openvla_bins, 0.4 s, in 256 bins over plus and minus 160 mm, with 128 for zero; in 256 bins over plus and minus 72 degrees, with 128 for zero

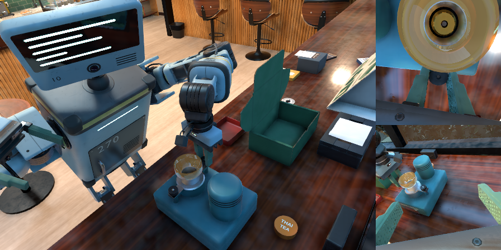R -306 73 513, 94 34 7, -18 66 -73, 110. L 48 98 720, 12 79 60, -66 -39 65, 26. Base. Camera 650, -12 -79 -60

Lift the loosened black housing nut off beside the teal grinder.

128 128 128 128 128 128 255 127 126 126 118 63 80 46 128 128 128
